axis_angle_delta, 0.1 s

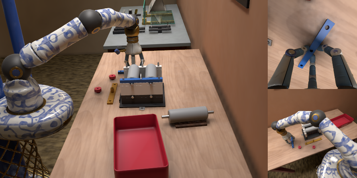R 331 514 18, 4 -6 -100, -33 94 -7, 25, tips 0 -18 149, 19 11 147, -19 11 147. Base. Camera 934 -811 627, -38 81 -44, 92 39 -6

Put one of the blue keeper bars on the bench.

position: 0.0 0.0 -0.2; gripper: 1.1; thumb: 0.0 2.1 -1.0; index: -0.8 -1.4 -0.6; middle: 0.8 -1.4 -0.6
